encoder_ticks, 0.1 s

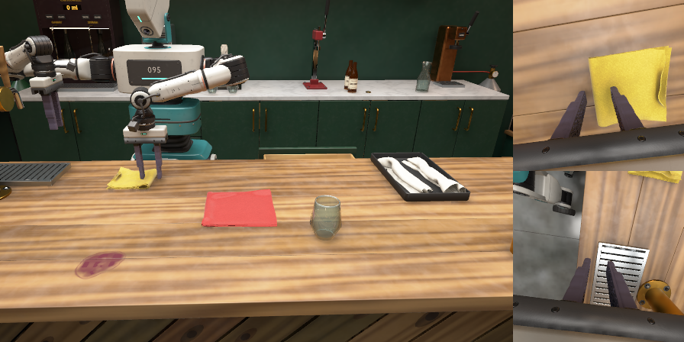R joints 98 72 -74 126 106 -107 -38, 336 -305 1081, 0 0 -100, 100 7 0, 30. L joints 100 17 -107 97 98 -76 82, 429 36 939, 0 0 -100, 7 -100 0, 46. Torso joints 400. Base. Camera 1569 420 1463, -91 -2 -40, -3 100 1
3164,2868,1201,3476,3254,826,1619,30,3184,2244,834,3155,3164,1187,2975,46,400,0,0,2048

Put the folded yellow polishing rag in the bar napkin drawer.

3164,2868,1201,3476,3254,826,1619,30,3183,2244,833,3154,3162,1188,2975,46,400,0,0,2048
